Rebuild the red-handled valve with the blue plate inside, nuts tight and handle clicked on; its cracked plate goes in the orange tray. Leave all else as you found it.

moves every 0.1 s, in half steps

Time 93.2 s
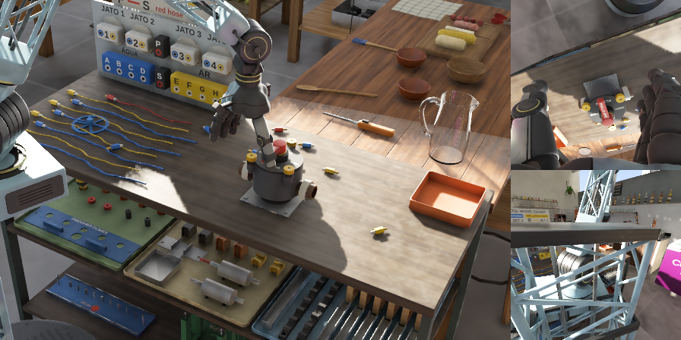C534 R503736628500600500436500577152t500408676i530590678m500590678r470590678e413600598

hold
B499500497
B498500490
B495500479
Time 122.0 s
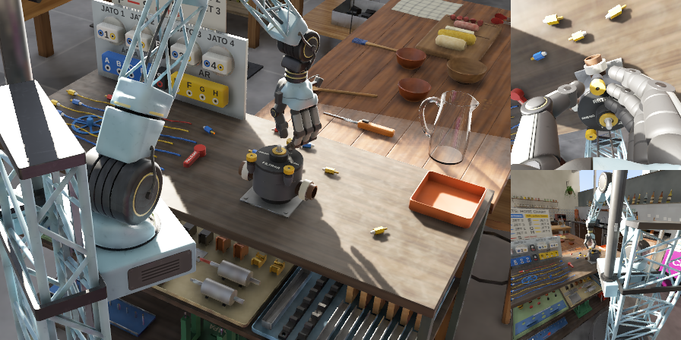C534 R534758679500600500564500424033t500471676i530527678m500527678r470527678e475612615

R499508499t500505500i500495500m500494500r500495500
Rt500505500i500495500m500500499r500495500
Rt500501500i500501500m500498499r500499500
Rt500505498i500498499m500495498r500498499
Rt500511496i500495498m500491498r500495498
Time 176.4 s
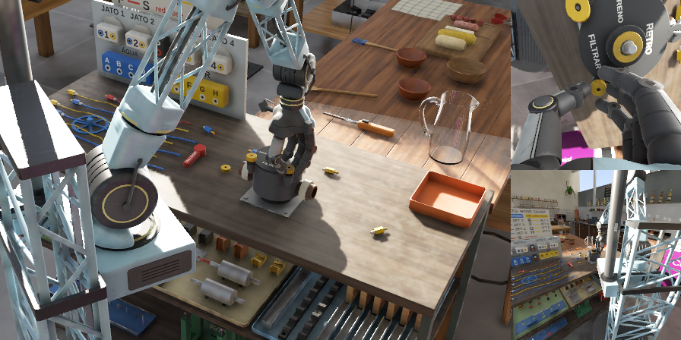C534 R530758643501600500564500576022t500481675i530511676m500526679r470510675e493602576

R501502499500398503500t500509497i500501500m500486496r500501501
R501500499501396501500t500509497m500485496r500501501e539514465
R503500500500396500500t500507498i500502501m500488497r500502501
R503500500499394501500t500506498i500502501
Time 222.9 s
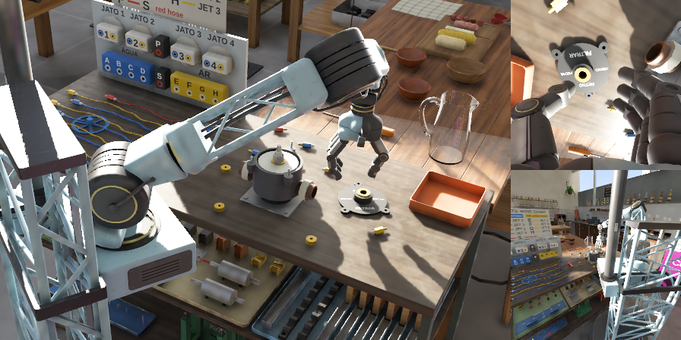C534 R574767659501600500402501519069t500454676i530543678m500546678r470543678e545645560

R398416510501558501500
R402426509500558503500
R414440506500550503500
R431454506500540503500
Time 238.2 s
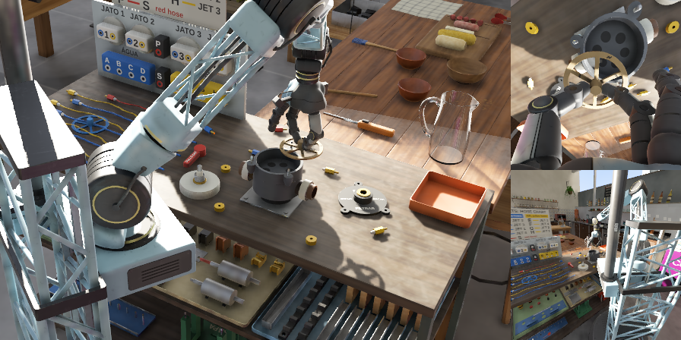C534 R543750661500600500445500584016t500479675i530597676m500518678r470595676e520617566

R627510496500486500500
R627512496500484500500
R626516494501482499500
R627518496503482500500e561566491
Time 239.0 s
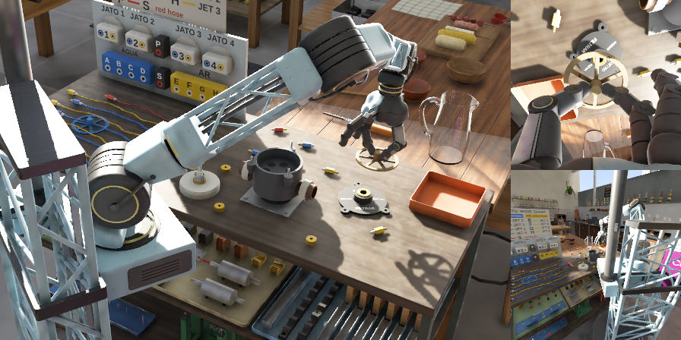C534 R594756661497600501426497567016t500479675i530595676m500518678r470595676e543644564

R625526496501482499500
R625528496501482499500
R623530497501482499500e539590532
R619532498500484497500e535594539
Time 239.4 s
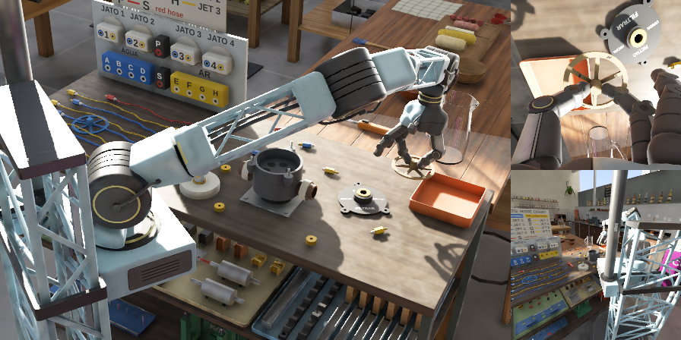C534 R619762660496600502418496557016t500479675i530595676m500518678r470595676e552661569

R615534500500488497500
R603534500500490497500
R589534500501492496500
R566532499
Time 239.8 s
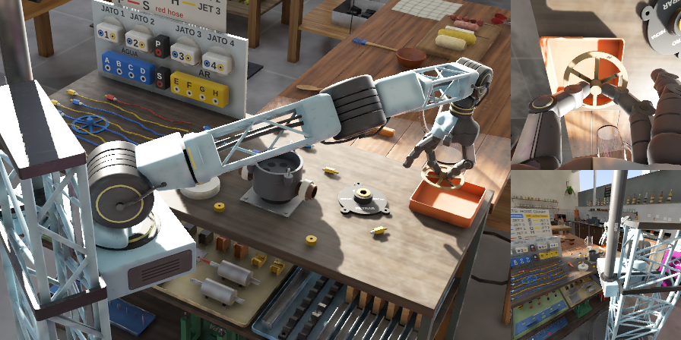C534 R639769660496600502414495552016t500479675i530595676m500518678r470595676e557681580

R541530502500498497500
R520524503
hold
hold
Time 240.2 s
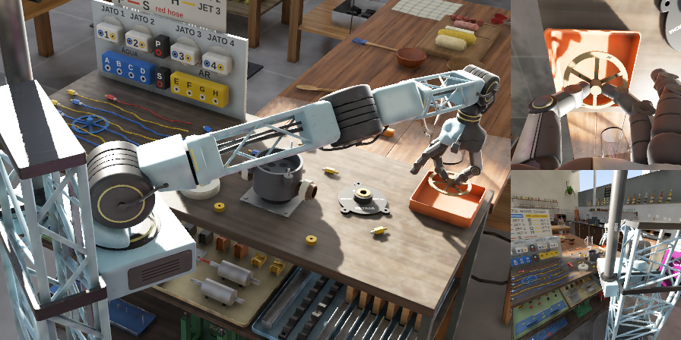C534 R643773660496600502414496551016t500479675i530595676m500518678r470595676e557689586

R499498501500500497500
hold
hold
hold
hold
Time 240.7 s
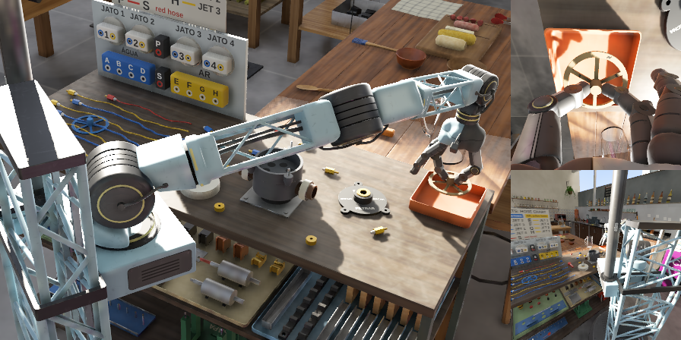C534 R643773660497600502414497551016t500479675i530595676m500518678r470595676e557688585

R494508500
R489520500499498499500
R489538500
R493548501499498496500
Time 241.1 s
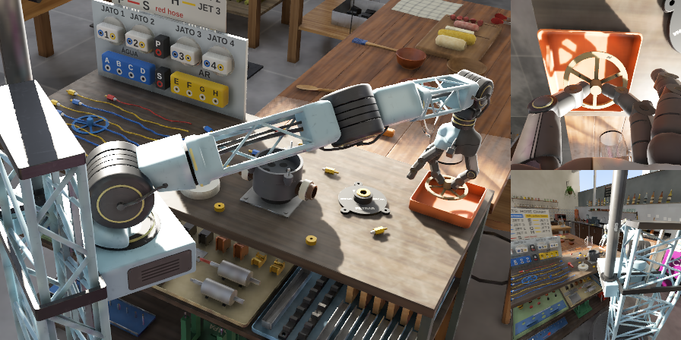C534 R642778660498600501414498550016t500479675i530595676m500518678r470595676e557688584

R497556500
R499552499t500510497m500484494
R500542500t500503499m500494498
R500528500t500499500m500501500
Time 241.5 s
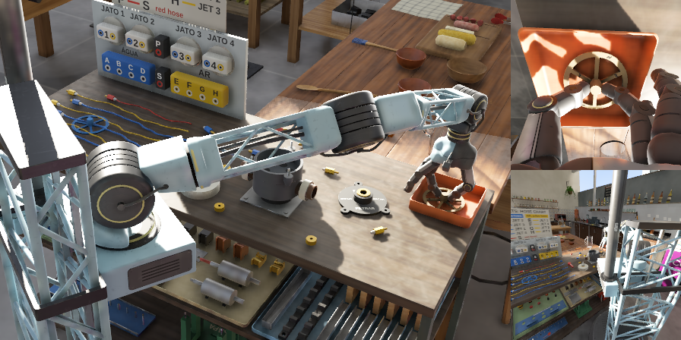C534 R641788660499600501413499550017t500479676i530595676m500519678r470595676e558692584

R500512500
Rt500499500m500501500
R500504500m500501500
Rt500497499m500503500e503508497
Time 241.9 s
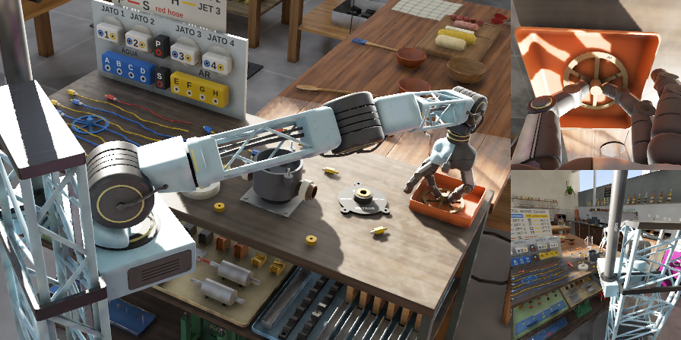C534 R641789660499600501413499550020t500477676i530595676m500520677r470595676e558692584

Rt500493500i500510495m500508501r500510495
Rt500491500i500517491m500511501r500517491
Rt500494500i500517490m500512501r500517490
Rt500498500i500516489m500504500r500516489
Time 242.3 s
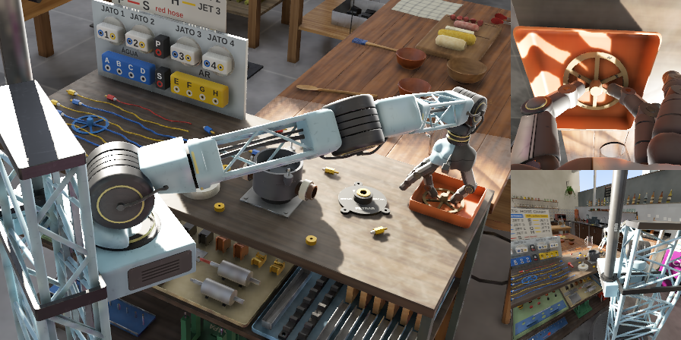C534 R641789660499600501413499550038t500470675i530611667m500530678r470611668e558693583

R500496500i500514489m500499500r500513490
R500486500r500511491
R497470500i500507495r500507494
R490448501
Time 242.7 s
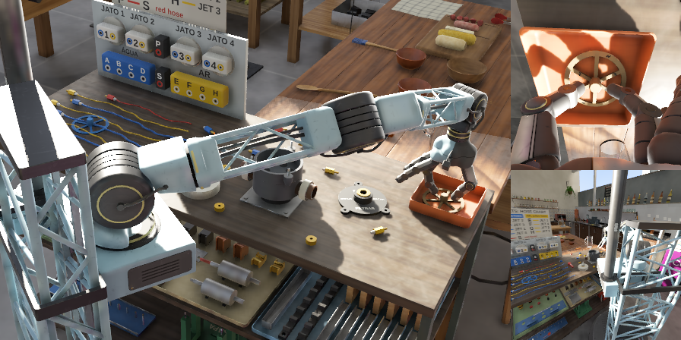C534 R641785660500600501413499550035t500470675i530624658m500529678r470623658e558691583

R479432504
R449426514499496501500r500501499
R419428520500490503500
R396436526501484501500e483410460
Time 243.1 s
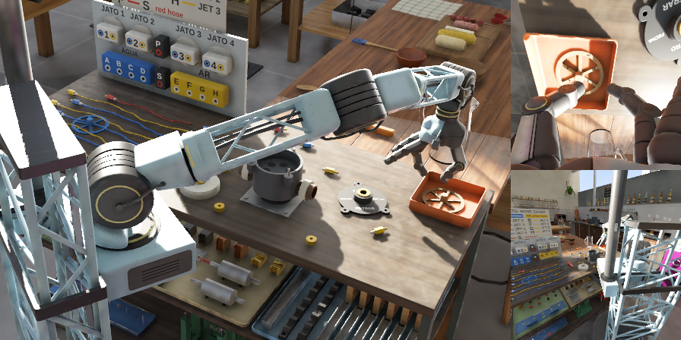C534 R629771663499600501411499546035t500470675i530624657m500528678r470624657e556677579

R387446527500482500500e479416462
R381456530500480500500e476424470
R377462531500478503500e475432480
R375466530500476503500e475438486
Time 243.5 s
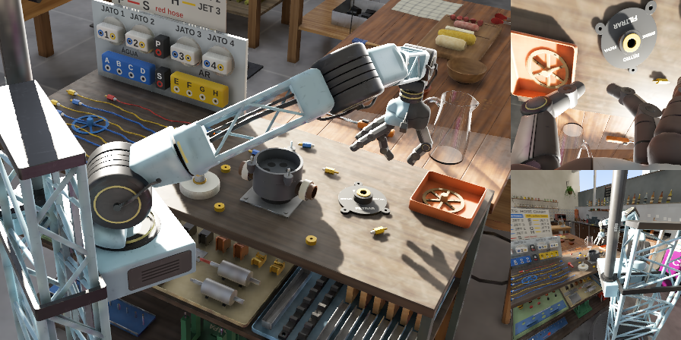C534 R605762668500600501406500533035t500470675i530624657m500528678r470624657e551660572

R377468531500474503500e475444491
R375472533500472503500e475450494
R372476533500472503500e475456500
R374478531500472503500e476460504
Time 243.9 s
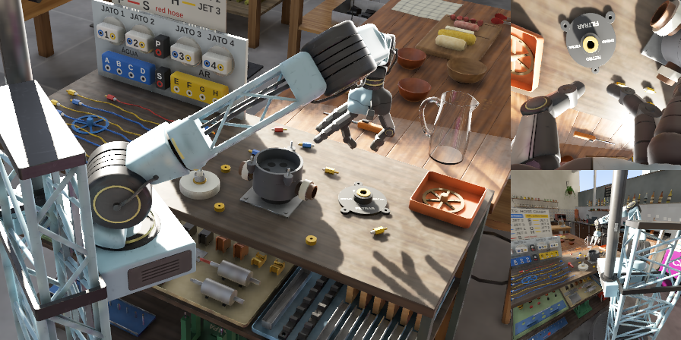C534 R580757674500600501401500515035t500470675i530624657m500528678r470624657e545649570

R374478534500470503500e476464507
R375480533500470503500e477468511
R372482533500468503500e476472515
R374484531500468503500e477474520
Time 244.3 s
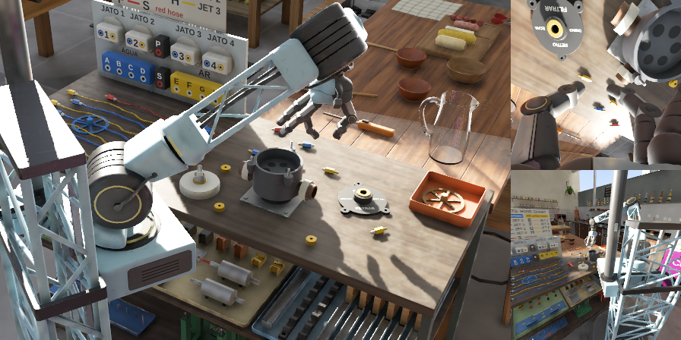C534 R554753680500600501400500493035t500470675i530624657m500528678r470624657e540641573

R372484533501468501500e479478524
R374486534500468500500e480480528
R374486531499468501500
R372488533499468501500
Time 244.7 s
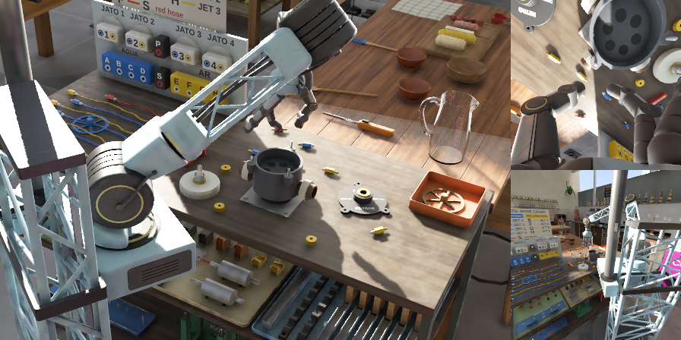C534 R528750686500600500404500471035t500470675i530624657m500528678r470624657e535636578

R374488531500468503500
R372488533501468501500e480494542
R374490531501468501500
R374492531499468501500
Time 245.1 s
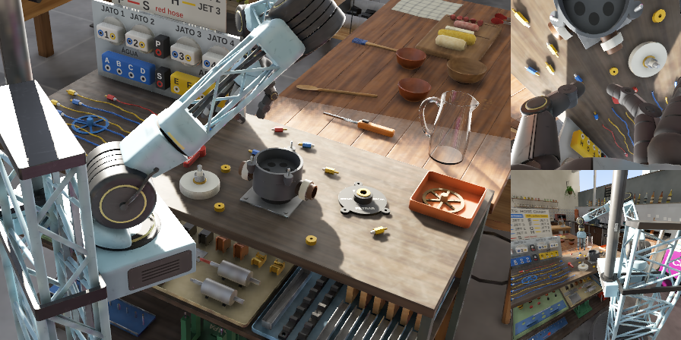C534 R503748692500600501413500450035t500470675i530624657m500528678r470624657e530634587

R375492533499468501500
R372492533499470501500e475504561
R374494531501470501500e474506562
R374494531501470501500e468508565
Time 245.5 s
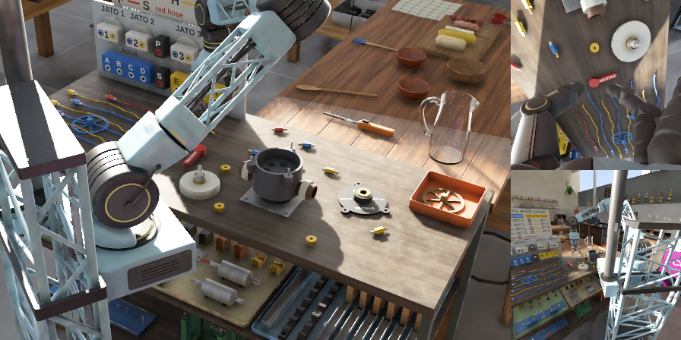C534 R477747698500600500426500433035t500470675i530624657m500528678r470624657e524634599

R374496531500472500500e464508569
R372496533500472500500
R372498533500474500500
R374498531501474501500
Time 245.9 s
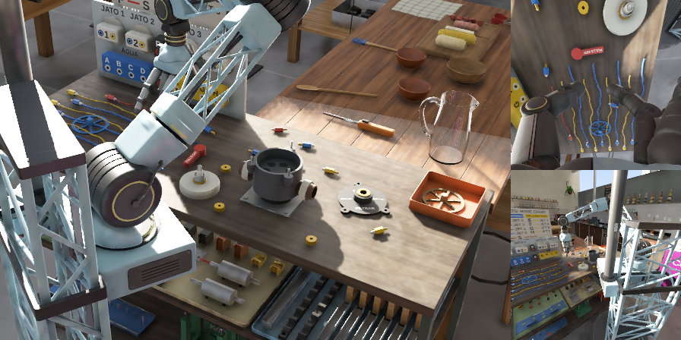C534 R451746704501600500440500420035t500470675i530624657m500528678r470624657e515636614

R372500530501476501500e450520574
R374502531501478501500
R374504531500478500500
R375506530500480500500
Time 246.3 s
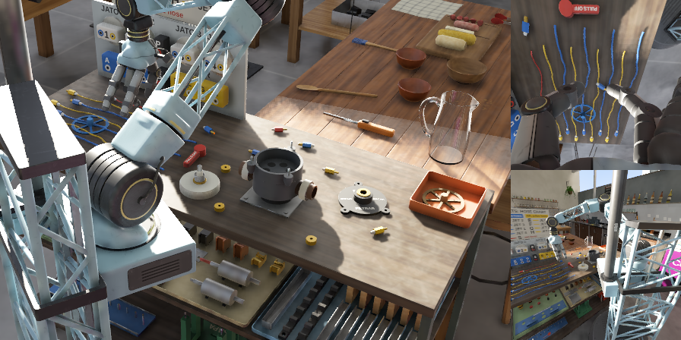C534 R425747710501600500454500411035t500470675i530624657m500528678r470624657e503640629

R381508527501482501500
R396514526501490501500e443528562
R416516520
R443522514501498501500
